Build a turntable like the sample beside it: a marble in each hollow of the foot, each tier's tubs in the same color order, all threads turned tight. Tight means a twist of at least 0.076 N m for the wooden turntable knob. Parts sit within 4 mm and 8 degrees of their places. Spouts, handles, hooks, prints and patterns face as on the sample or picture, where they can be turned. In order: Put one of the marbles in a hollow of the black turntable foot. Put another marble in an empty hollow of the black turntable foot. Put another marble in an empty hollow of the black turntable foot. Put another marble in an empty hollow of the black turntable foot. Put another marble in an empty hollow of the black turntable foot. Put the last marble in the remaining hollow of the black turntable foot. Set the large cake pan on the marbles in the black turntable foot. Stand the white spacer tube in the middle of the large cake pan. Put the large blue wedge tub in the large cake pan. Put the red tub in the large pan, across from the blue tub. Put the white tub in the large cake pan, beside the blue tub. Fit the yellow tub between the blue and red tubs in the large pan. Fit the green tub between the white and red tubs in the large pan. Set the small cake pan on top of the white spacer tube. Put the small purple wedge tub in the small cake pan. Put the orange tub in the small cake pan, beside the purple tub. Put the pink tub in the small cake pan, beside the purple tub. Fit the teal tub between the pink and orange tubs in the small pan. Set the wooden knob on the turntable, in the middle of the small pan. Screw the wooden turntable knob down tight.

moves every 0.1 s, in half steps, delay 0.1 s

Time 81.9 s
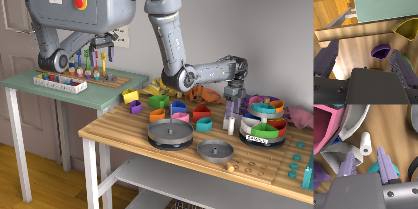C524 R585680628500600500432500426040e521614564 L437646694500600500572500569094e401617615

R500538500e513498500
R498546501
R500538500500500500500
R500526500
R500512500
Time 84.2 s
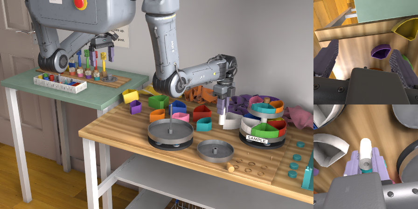C524 R571676625500600500432501426023e512617556 L437646694500600500572500569094e401617615

R414440482
R412440483
R414442482
R414442482
R414442482e475496466
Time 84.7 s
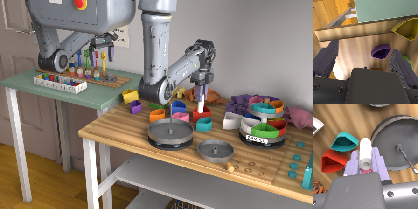C524 R544658620501600500432501426022e500617540 L437646694500600500572500569094e401617615

R415442484
R415444484
R421448484
R439464488
R460484491
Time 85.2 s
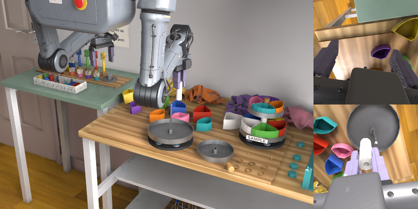C524 R522642615501600500432501426022e498616532 L437646694500600500572500569094e401617615

R479506496
R493522501
R500520500
hold
hold
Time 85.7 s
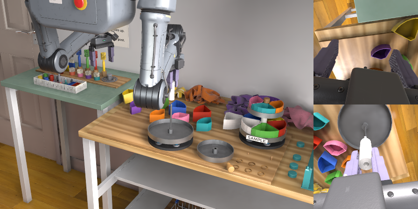C524 R518645614500600500432500426022e497616530 L437646694500600500572500569094e401617615

hold
R501508502
R501516502
R501520502
R501520502
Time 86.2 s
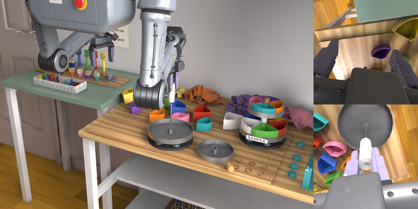C524 R518647615500600500432500426022e498616530 L437646694500600500572500569094e401617615

R500516503501500502500
R500512500
R500512500
R500510500
hold
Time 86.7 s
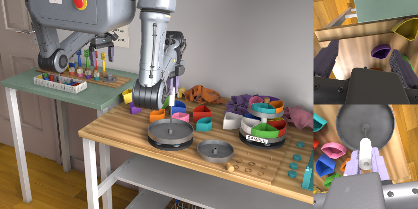C524 R518651615499600500432500426022e497616529 L437646694500600500572500569094e401617615

hold
hold
R500504500
R499510498
R499512498
R500510500
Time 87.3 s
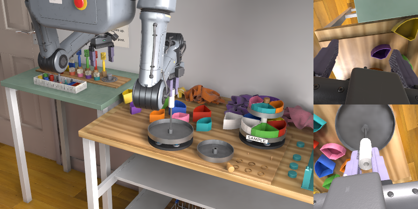C524 R518653615499600500432500426022e497616528 L437646694500600500572500569094e401617615

hold
hold
hold
R500514500
R500528500
R500546500
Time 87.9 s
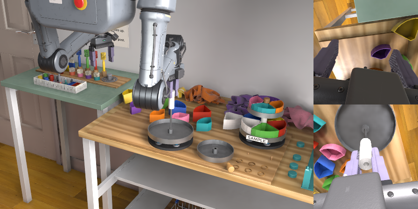C524 R518656615499600500432500426022e497615527 L437646694500600500572500569094e401617615

R500560500
R500564500
R500562500
R500554500
R500542500
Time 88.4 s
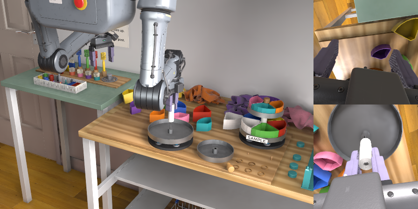C524 R518671615499600500432500426022e498615526 L437646694500600500572500569094e401617615

R500528500
R500516500500500500517
R500508500
hold
hold
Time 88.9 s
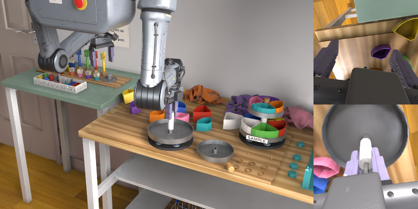C524 R518678615499600500432500426022e498615526 L437646694500600500572500569094e401617615

hold
hold
hold
hold
R500484500
R500464500
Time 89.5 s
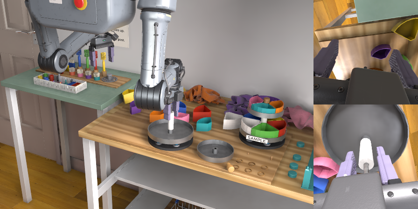C524 R518678615499600500432500426039e498615526 L437646694500600500572500569094e401617615

R500438503
R495422507500502500484e495502509
R483436524500504500500
R470464542501508502500
R459494561503512503500
